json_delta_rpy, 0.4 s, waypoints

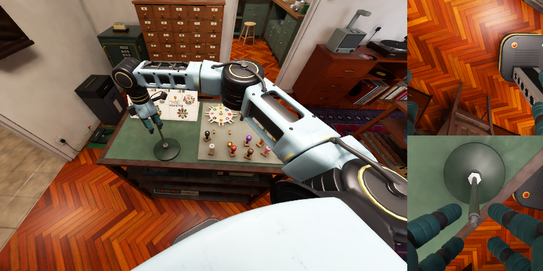R 542 -6 202, 0 0 -100, -97 -23 0, 23, tips 19 -20 131, 19 19 131, -19 20 131, -19 -19 131. L 292 450 398, 0 0 -100, 0 -100 0, 112, tips 19 66 131, 19 -66 131, -19 -66 131, -19 66 131. Base. Head -26 52. Camera 120 -30 620, 55 -27 -79, -44 -90 0

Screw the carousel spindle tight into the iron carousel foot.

{"right": {"position": {"x": -1.9, "y": -1.1, "z": 0.1}, "rotation": {"roll": -0.1, "pitch": 0.1, "yaw": 6.9}, "grip": 0.08, "thumb": {"thumb_x": 0.0, "thumb_y": 7.1, "thumb_z": 0.0}, "index": {"index_x": 0.0, "index_y": -8.6, "index_z": 0.0}, "middle": {"middle_x": 0.0, "middle_y": -8.6, "middle_z": 0.0}, "ring": {"ring_x": 0.0, "ring_y": 8.6, "ring_z": 0.0}}, "left": {"position": {"x": 0.1, "y": -0.7, "z": 0.1}, "rotation": {"roll": -0.1, "pitch": -0.3, "yaw": 0.2}}, "base": {"forward": 0.1, "left": 0.1, "turn_left": 0.0}}
